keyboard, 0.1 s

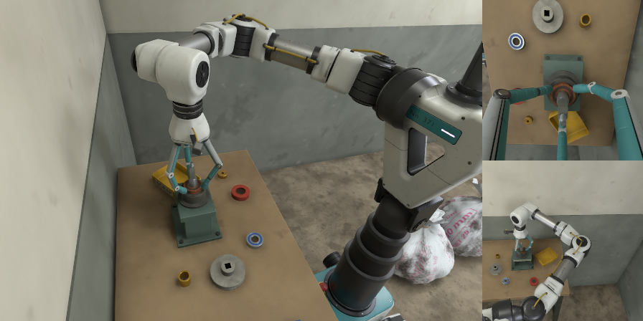R -90 499 508, 0 100 1, -98 0 18, 40, tips 0 -26 199, 24 13 199, -23 13 199. Camera 648, 4 63 77, 100 -6 0

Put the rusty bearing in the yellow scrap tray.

> r3 x15 thumb 0 2 0 index -1 -1 0 middle 2 -1 0
